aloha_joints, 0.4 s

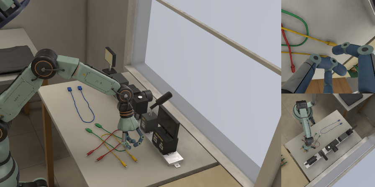R joints 18 17 87 -18 53 70, 525 -240 49, 9 -36 -93, 20 -91 37, 27, tips 0 28 103, 15 9 133, -16 9 133. Torso joints 64. Base. Camera 25 -1316 1071, 37 77 -53, 92 -38 10
[0.309, 0.305, 1.519, -0.320, 0.919, 1.227, 0.19, 0.000, 0.028, 0.103, 0.015, 0.009, 0.133, -0.016, 0.009, 0.133, 0.064, 0.000, 0.000, 0.000]

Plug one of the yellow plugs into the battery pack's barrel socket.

[0.315, 0.321, 1.533, -0.324, 0.889, 1.232, 0.19, 0.000, 0.028, 0.102, 0.016, 0.009, 0.133, -0.016, 0.009, 0.133, 0.064, 0.000, 0.000, 0.000]
